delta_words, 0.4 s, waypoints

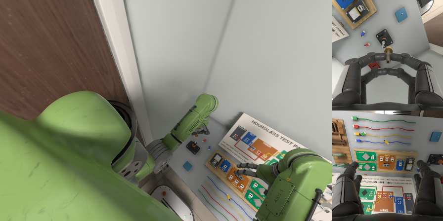R 397 599 85, 0 100 0, -75 0 66, 126, tips 18 -74 147, 18 74 147, -18 74 147, -18 -74 147. L 181 623 351, 0 100 -1, -98 0 -19, 3, tips 19 10 130, 18 -9 131, -18 -5 129, -18 6 129. Base. Camera 833, 0 77 64, 100 0 0

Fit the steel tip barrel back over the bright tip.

R left 1i500500500m500500500r500500500 L right 16 down 8 away 4 tipaway 0 close 3t500492496i500512493m500510494r500491494 B500500500
